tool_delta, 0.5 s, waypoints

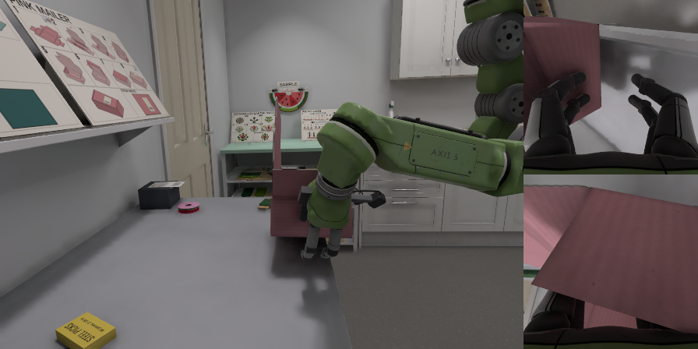R 113 317 852, -62 79 2, -6 -3 -100, 0, tips 19 -6 147, 18 7 145, -18 2 145, -18 -12 147. L 91 252 585, -12 80 59, -7 59 -80, 64, tips 18 37 146, 18 -43 147, -18 -41 147, -18 37 147. Base. Camera 1215, -1 22 98, 100 4 0

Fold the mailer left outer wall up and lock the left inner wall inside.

R505499506504495500501t500526485i500468480m500472480r500537478 L495539487507506499509t500500500i500492499m500503500r500500500 B500500500
